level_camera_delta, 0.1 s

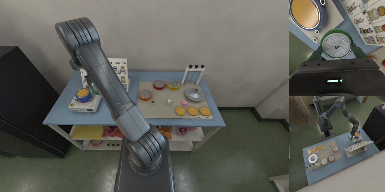R -346 619 634, 0 100 0, 59 0 81, 96. Base. Head 1 49. Camera 1571, 0 76 65, 100 0 0

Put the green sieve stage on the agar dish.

R446492495500500500492 E499500
